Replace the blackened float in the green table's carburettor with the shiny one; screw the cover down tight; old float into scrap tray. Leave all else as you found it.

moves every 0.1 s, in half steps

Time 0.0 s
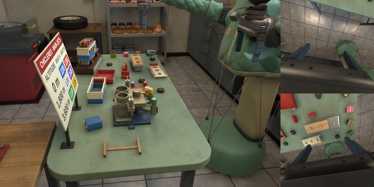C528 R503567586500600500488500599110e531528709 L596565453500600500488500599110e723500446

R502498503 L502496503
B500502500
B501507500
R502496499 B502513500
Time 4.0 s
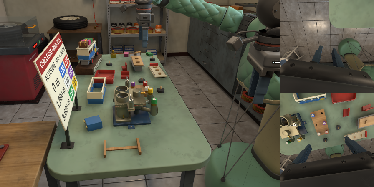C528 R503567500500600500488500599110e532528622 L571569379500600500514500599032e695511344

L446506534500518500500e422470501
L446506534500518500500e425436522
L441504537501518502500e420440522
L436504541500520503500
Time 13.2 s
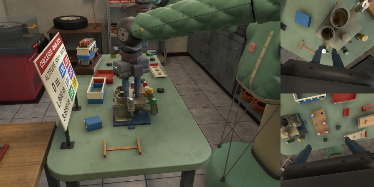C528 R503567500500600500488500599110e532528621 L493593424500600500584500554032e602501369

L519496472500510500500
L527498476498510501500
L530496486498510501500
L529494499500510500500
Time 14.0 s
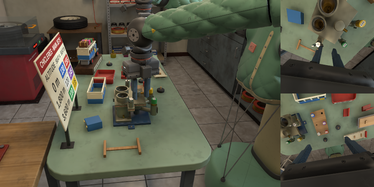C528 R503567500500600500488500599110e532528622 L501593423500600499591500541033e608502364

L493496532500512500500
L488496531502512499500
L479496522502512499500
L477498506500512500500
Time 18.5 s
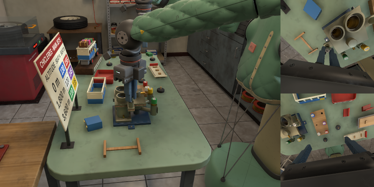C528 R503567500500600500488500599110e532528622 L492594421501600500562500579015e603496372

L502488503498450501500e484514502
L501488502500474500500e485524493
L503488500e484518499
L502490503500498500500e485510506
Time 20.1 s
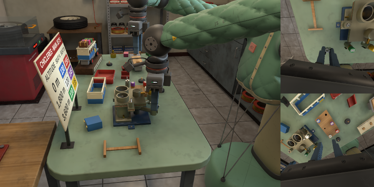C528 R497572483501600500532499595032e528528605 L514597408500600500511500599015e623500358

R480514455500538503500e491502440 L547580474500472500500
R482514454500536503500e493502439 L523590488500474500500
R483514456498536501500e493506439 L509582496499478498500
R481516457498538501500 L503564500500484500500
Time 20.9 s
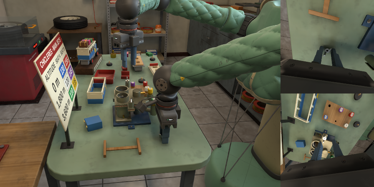C528 R489580463501600500578499562032e527528584 L521623404500600500487500599032e621506355

R493530483498532501500
R498528494500526500500
R501516502500516500500
R502504503 L503492500
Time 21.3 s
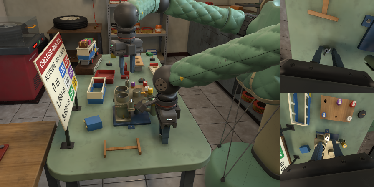C528 R487586460500600500589499546032e527531581 L520623404500600500487500599032e621506355

L503478500
L503464500
L501458502
L502462503
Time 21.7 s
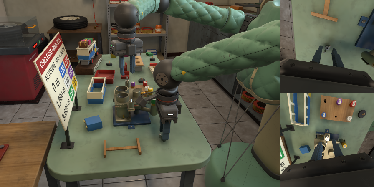C528 R488587460500600500589500546032e527531581 L521617404500600500487500599032e624505355

L502476503
hold
L501496502
hold
hold
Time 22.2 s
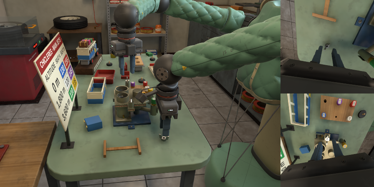C528 R487587460500600500589500546032e527531581 L521615404500600500487500599032e624504355

hold
R504494502 L501496502
R505492504
hold
hold
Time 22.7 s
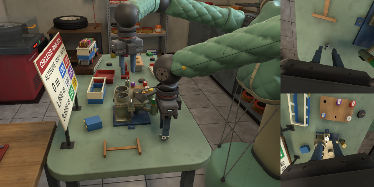C528 R488586460500600500589500546032e527530582 L520615404500600500487500599032e624504355

R501500502
R501510502
R502520503
R502528503
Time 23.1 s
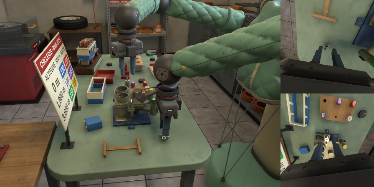C528 R488589460500600500589500546032e526532582 L520615404500600500487500599032e624504355

R500530503
R500526503
R502520503
R502508503
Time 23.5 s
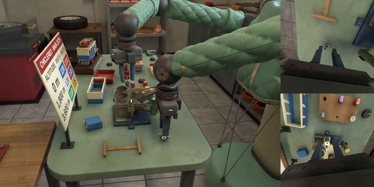C528 R488595461500600500589500546032e526535582 L520615404500600500487500599032e624504355

hold
R501496502498500501500
R501498502498500501468
hold
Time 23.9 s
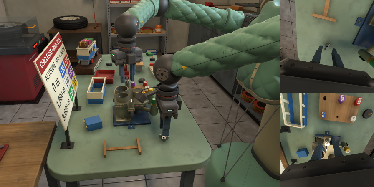C528 R487596461500600500589500546029e525535582 L521614404500600500487500599032e624504355

hold
R504496502
R504496502500476500500
R504496502500436500500e497518485
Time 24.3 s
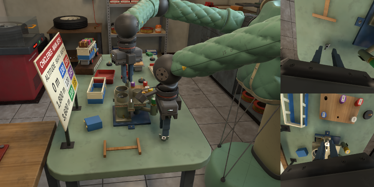C528 R487596461500600500585500552015e525536582 L520615404500600500487500599032e624504355

R504496502500408500500
R504496502500398500500
R504496502500420500500
R504496502500460500500
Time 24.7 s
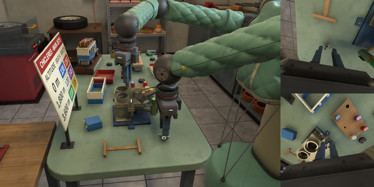C528 R487596461500600500536500593015e525539582 L520615404500600500487500599032e624504355

hold
R504496502500498500500
hold
hold
R502496503
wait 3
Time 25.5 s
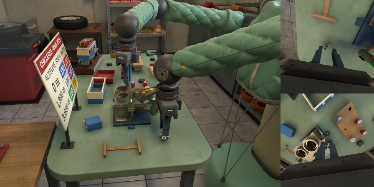C528 R487596461500600500532500595015e525539582 L520615404500600500487500599032e624504355

hold
hold
hold
hold
R502496503500500500517
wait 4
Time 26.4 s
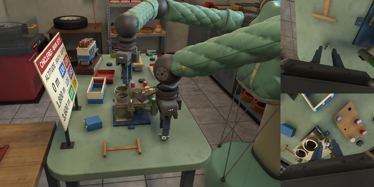C528 R487595461500600500532500595032e525539583 L520614404500600500487500599032e624504355

hold
hold
R505488507500504500500
R510482510500508500500
R521484509500510500500
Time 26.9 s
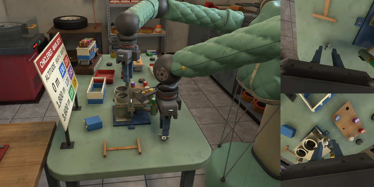C528 R489594462500600500535500594032e525538584 L520615404500600500487500599032e624504355

R532492504500510500500
R532496507500510500500
R524496513500512500500
R515496521500512500500
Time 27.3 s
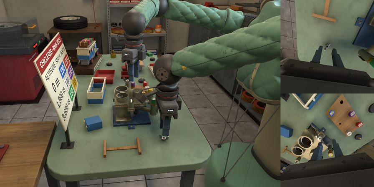C528 R494593463500600500543500590032e525537586 L520615404500600500487500599032e624504355

R505496528500510500500
R492496530500510500500
R483496527500512500500
R477496519500512500500
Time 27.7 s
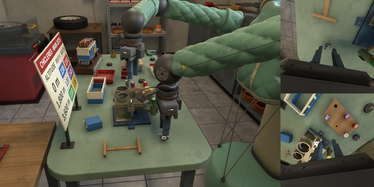C528 R492593468500600500550500587032e525537591 L521614404500600500487500599032e624504355

R471496511500512500500
R473498500500512500500
R481498491500510500500
R490496483501510502500
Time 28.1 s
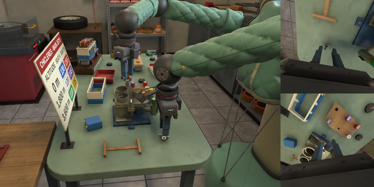C528 R487593467501600500557500582031e525537589 L521615404500600500487500599032e624504355

R495496476500512503500
R507496473498512501500
R519496474500510500500
R529496479500510500500
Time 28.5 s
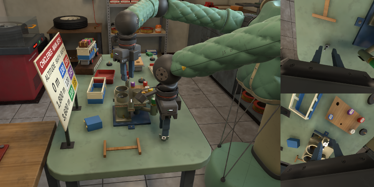C528 R488593462500600500564500577032e525537584 L520615404500600500487500599032e624504355

R536496484498510501500
R534494496498510501500
R527496507500510500500
R520496518500510500500
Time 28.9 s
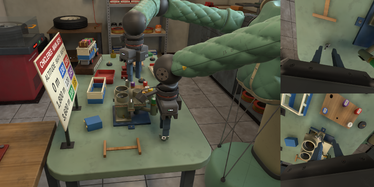C528 R495593461499600500569501572032e525536584 L521615404500600500487500599032e624504355

R511498526500510500500
R502496530499512498500e499502513
R492496530499512498500
R484496526500510500500
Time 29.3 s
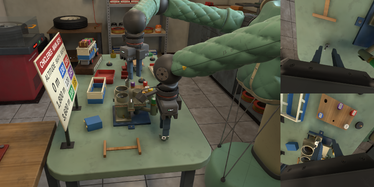C528 R495593465500600499574501567032e526534589 L521614404500600500487500599032e624504355

R477498523502510499500
R474498511502512499500
R477498499500512500500
R485496486501512502500
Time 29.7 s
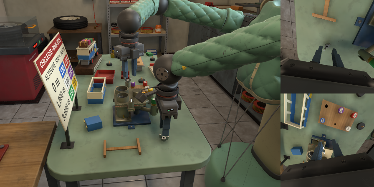C528 R489593467500600500580500560031e526535590 L520615404500600500487500599032e624504355

R489496478501512502500
R499498471498510501500
R508498470498510501500
R520496473500510500500
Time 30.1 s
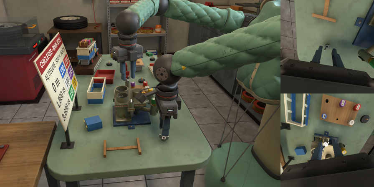C528 R489593462500600500585500553032e526535584 L520615404500600500487500599032e624504355

R528496477500510500500
R532496487498510501500
R529496499498510501500
R523496511500510500500
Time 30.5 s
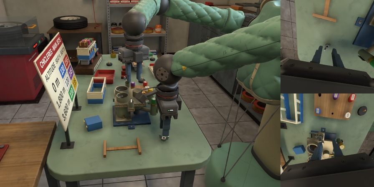C528 R494593459499600500589501546032e526534582 L520615404500600500487500599032e624504355

R519496520500510500500
R513496528500512500500
R502496530500512500500
R489496530500510500500
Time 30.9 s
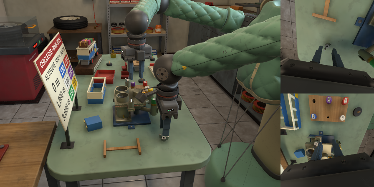C528 R496593464499600500592501539032e526533587 L521614404500600500487500599032e624504355

R483496527500510500500
R478496518500510500500
R477496506500512500500
R481496494500512500500
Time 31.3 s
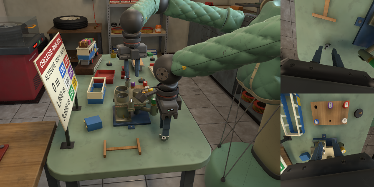C528 R491593466500600500595500531031e526533589 L521614404500600500487500599032e624504355

R483496483500510500500
R489498474500510500500
R498498470500512500500
R510496469498510501500
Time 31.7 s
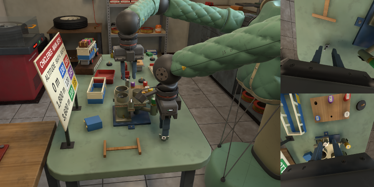C528 R489593461500600500597500523032e526533583 L520615404500600500487500599032e624504355

R520494469498510501500
R524494478498510501500
R526496491500510500500e501498477
R527496503500510500500
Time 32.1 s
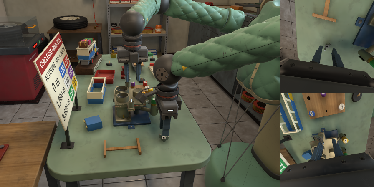C528 R493593457500600500599500516033e526532580 L520615404500600500487500599032e624504355

R526496513500510500500
R519496523500512500500
R509496530500512500500
R499498533500510500500
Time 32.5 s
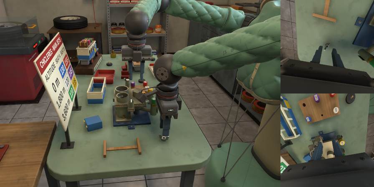C528 R496592461499600500600501508032e527530584 L521614404500600500487500599032e624504355

R493498532500510500500
R486496525500512500500
R479496515500512500500
R478498501500512500500
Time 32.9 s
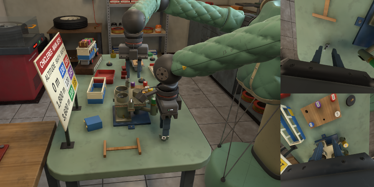C528 R493592465500600500600500500031e527530588 L521614404500600500487500599032e624504355

R477498492500512500500
R483498480500510500500
R485498476500512500500
R488500484501524502500
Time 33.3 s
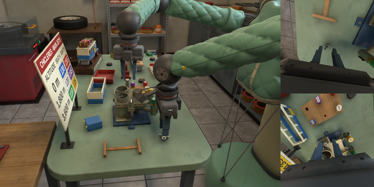C528 R489593461500600500599500490032e527531583 L520615404500600500487500599032e624504355

R491504494501534502500
R496504501498538501500
R500504503498534501500
R501502504500520500500
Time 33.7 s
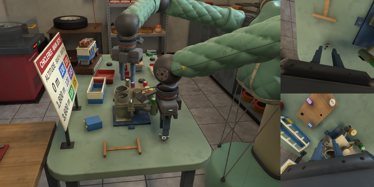C528 R488594461500600500594500466032e527530582 L520615404500600500487500599032e624504355

R501498502500506500500
hold
hold
R502498503500500500468
hold
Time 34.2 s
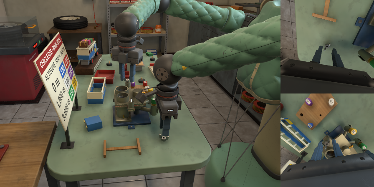C528 R487594460500600500593500464032e527530581 L520615404500600500487500599032e624504355

hold
hold
R504496502500490500500
R504496502500452500500
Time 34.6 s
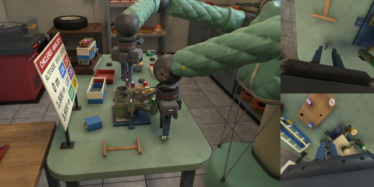C528 R487595461500600501594500466015e527531581 L520615404500600500487500599032e624504355

R504496502498416501500
R504494502498400501500e494526487
R504494502500396500500
R504494502500398500500
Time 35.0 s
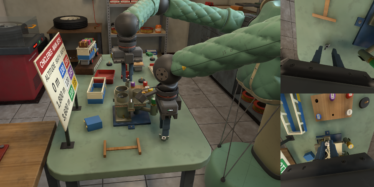C528 R487594461499600500595501533015e526534582 L520615404500600500487500599032e624504355

R504492502500396500500
R504490502500400500500
R504488502500408500500
R503490500500436500500
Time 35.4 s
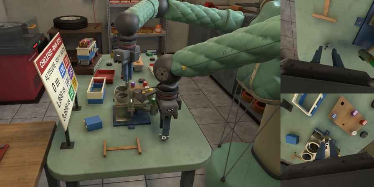C528 R488593461499600500548501588015e525538583 L521614404500600500487500599032e625504355

R501490502499464498500
R501488502499484498500
R502488503
hold
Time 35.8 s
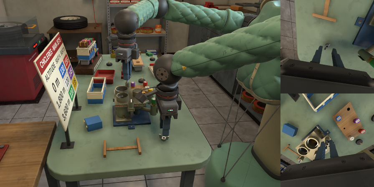C528 R487592461500600499532501595015e525538583 L520615404500600500487500599032e624504355

hold
R501494502 L501492502
R502480506e501496487 L501478502
R502466516e502486496 L503456500498500501500
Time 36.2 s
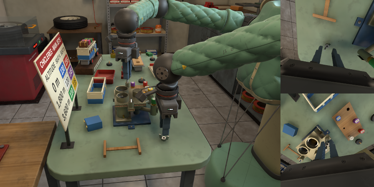C528 R487591461500600499533500595015e525537583 L520613404500600500487500599032e625503355

R498476546 L504428502
R496498577 L503408505
R492514599 L496400512
R493518603 L487406524500500500514
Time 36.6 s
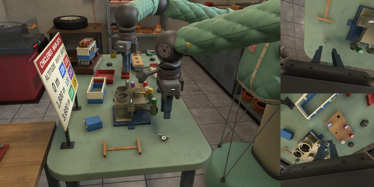C528 R486589475500600499533501594015e526536597 L520596405500600500487500599032e630498356

R493520603 L470428548
R491520602502500499500 L458456572
R491522605e512516575 L448478586
R493524601502502499500 L448492589e410500549
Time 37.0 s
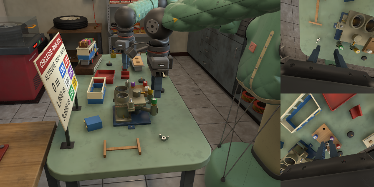C528 R484594497500600500533500594015e528539616 L511585418500600500487500599046e621490366

R496534594 L449494590e407518542
R497552578 L451496586e409516545
R497576554 L454508580e410530539
R499586526 L462520567e422538531
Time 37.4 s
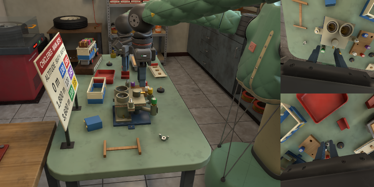C528 R482606514501600500534500594015e531545630 L500585437500600500487500599046e604493374

R502580506501500502500 L478530538e445532522
R502562503 L494528516e463522514
R504538502 L503514505
R504522502498500501517
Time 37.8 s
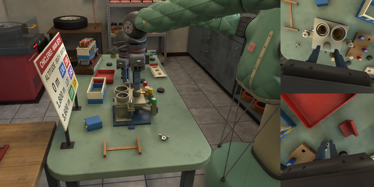C528 R482621515500600501534499594015e530552631 L497592442500600500487500599046e598496376

R501508502
hold
hold
hold
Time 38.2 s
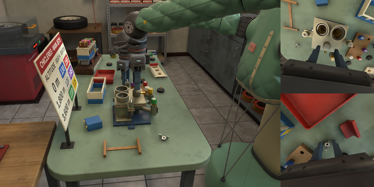C528 R482622515500600500534500594032e530553631 L497592442500600500487500599046e598496376

hold
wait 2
R502494503
R501480502
R501464502
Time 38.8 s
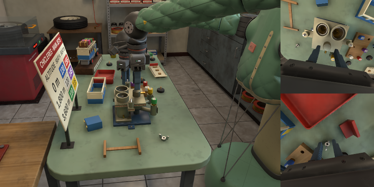C528 R482621515500600500534500594032e530552631 L497592442500600500487500599046e598496376

R503458500
R502462503
R502478503
L501498502
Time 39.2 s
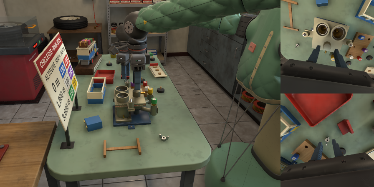C528 R482614515500600500534500594032e531549632 L497591442500600500487500599046e598496376

hold
hold
hold
hold
L504506502
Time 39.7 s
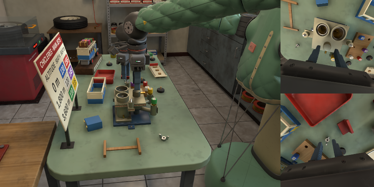C528 R482614515500600500534500594032e531549632 L497592442500600500487500599046e598496376

L503518500
L501528502
L501530502
L504526502
